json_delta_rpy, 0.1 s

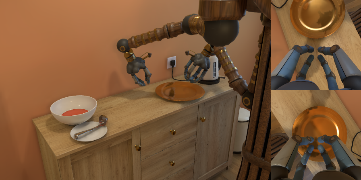R 529 -221 916, 37 30 -88, 14 -95 -26, 26, tips 0 -23 179, 22 0 179, 0 23 179, -23 0 179. L 714 4 912, -18 -43 -88, -95 -18 27, 25, tips 0 22 179, 22 0 179, 0 -23 179, -23 0 179. Camera -400 1090 1526, 68 -61 -40, -68 -73 -3

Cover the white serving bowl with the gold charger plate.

{"right": {"position": {"x": -1.3, "y": -3.8, "z": -0.3}, "rotation": {"roll": 0.2, "pitch": -0.1, "yaw": -0.2}}, "left": {"position": {"x": -0.6, "y": -4.1, "z": -0.4}, "rotation": {"roll": 0.1, "pitch": 0.1, "yaw": -0.3}}}
